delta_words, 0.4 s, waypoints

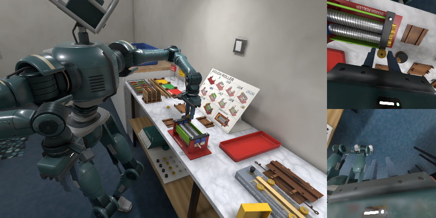R -237 423 332, 1 100 1, -16 1 -99, 25. L 162 480 825, 0 100 0, -41 0 91, 34. Base. Camera 597, 2 48 88, 100 -4 0

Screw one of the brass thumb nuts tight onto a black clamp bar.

R right 0 L right 0 ccw 45 B500500500
